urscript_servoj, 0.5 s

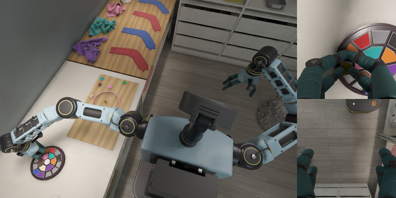R joints 105 52 -72 106 -71 115 150, 412 -212 1091, 0 0 -100, 0 100 0, 112, tips 19 -66 131, 19 66 131, -19 66 131, -19 -66 131. L joints 129 86 74 54 -104 -79 -72, -119 720 822, 9 -4 -99, -40 -92 0, 0, tips 19 6 128, 19 -4 128, -19 -11 130, -19 11 130. Torso joints 630. Base. Camera -174 102 1791, 49 12 -86, 28 -96 2
servoj([1.8283, 0.9051, -1.2599, 1.8549, -1.2470, 2.0076, 2.6182]) # right
rq_move(0) # right
set_thumb([0.019, -0.066, 0.131]) # right
set_index([0.019, 0.066, 0.131]) # right
set_middle([-0.019, 0.066, 0.131]) # right
set_ring([-0.019, -0.066, 0.131]) # right
servoj([2.2456, 1.4944, 1.2877, 0.9483, -1.8107, -1.3824, -1.2554]) # left
rq_move(255) # left
set_thumb([0.019, 0.006, 0.128]) # left
set_index([0.019, -0.004, 0.128]) # left
set_middle([-0.019, -0.011, 0.130]) # left
set_ring([-0.019, 0.011, 0.130]) # left
set_torso([0.630])
set_base([0.000, 0.000, 0.0000])

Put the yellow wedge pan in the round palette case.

servoj([2.2556, 1.4832, 1.3111, 0.9688, -1.8395, -1.3370, -1.2484]) # left
set_thumb([0.019, -0.011, 0.118]) # left
set_index([0.019, 0.021, 0.110]) # left
set_middle([-0.019, 0.021, 0.109]) # left
set_ring([-0.019, -0.021, 0.109]) # left
set_base([0.000, 0.000, -0.0002])
